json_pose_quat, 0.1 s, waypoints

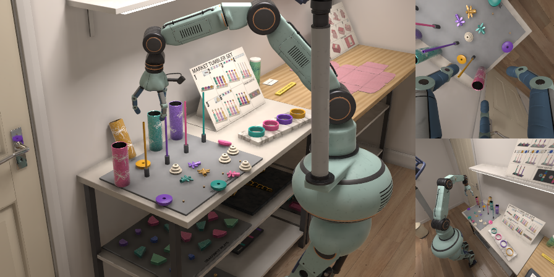R 497 326 319, 10 -3 -99, -20 98 -5, 93, tips 0 -60 146, 45 26 147, -45 26 147. Base. Camera -675 1603 1057, 53 -72 -44, -81 -59 0
{"arm": {"position": [0.497, 0.326, 0.319], "rotation": [0.049, -0.101, 0.994, -0.021], "gripper": 0.093, "thumb": [0.000, -0.060, 0.146], "index": [0.045, 0.026, 0.147], "middle": [-0.045, 0.026, 0.147]}, "base": [0.000, 0.000, 0.000]}

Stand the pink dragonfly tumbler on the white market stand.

{"arm": {"position": [0.537, 0.342, 0.299], "rotation": [0.057, -0.105, 0.993, -0.019], "gripper": 0.084, "thumb": [0.000, -0.051, 0.147], "index": [0.042, 0.024, 0.147], "middle": [-0.042, 0.024, 0.147]}, "base": [0.000, 0.000, 0.001]}
